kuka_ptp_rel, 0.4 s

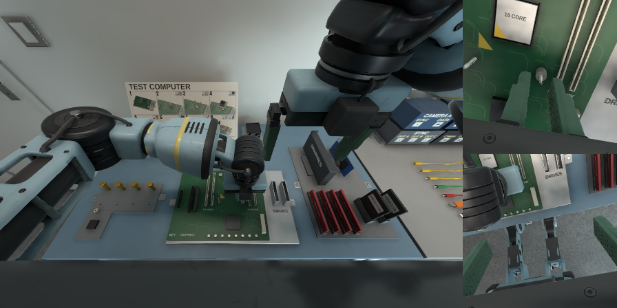R joints 120 29 -59 121 -67 115 -82, 345 -120 334, 0 0 -100, 0 -100 0, 110. L joints 109 8 -100 102 -97 80 -85, 393 -37 57, 0 0 -100, 0 -100 0, 21. Torso joints 427. Base. Head 0 50. Camera 180 0 527, 64 0 -77, 0 -100 0

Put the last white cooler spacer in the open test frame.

R: PTP_REL {A1 -0.05, A2 0.10, A3 0.04, A4 0.03, A5 -0.01, A6 0.01, A7 -0.07}
L: PTP_REL {A1 2.43, A2 14.31, A3 0.60, A4 13.06, A5 0.56, A6 1.04, A7 -1.58}
